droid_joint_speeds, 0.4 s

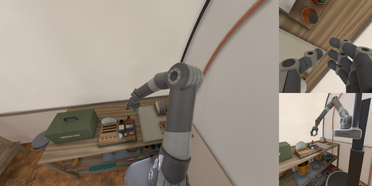R joints 34 33 41 118 -57 22 10, 639 33 246, 40 10 -91, 79 47 39, 12, tips 0 -18 175, 30 17 178, 0 16 178, -30 17 178. Torso joints 840. Base. Camera 22 134 959, 74 -21 -64, -27 -96 0

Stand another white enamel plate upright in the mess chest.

[0.78, 0.33, 0.42, -0.22, 0.28, 0.32, -1.57, 0.92, 0.000, 0.000, 0.000, 0.000, 0.000, 0.000, 0.000, 0.000, 0.000, 0.000, 0.000, 0.000, -0.001, 0.000, 0.000, 0.000]
